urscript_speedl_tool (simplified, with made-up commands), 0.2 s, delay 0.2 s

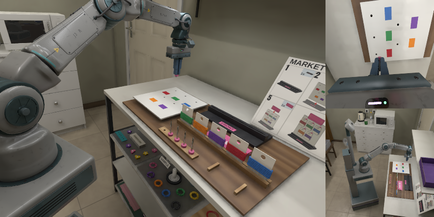R 82 270 901, 0 100 0, -83 0 -56, 4. Base. Camera 409, 2 47 88, 100 -5 0

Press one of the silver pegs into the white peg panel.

speedl(in_tool([-0.006, -0.006, 0.130, 0.00, 0.00, 0.00]), a=5)
rq_move(254)
set_base([0.000, 0.000, 0.00])
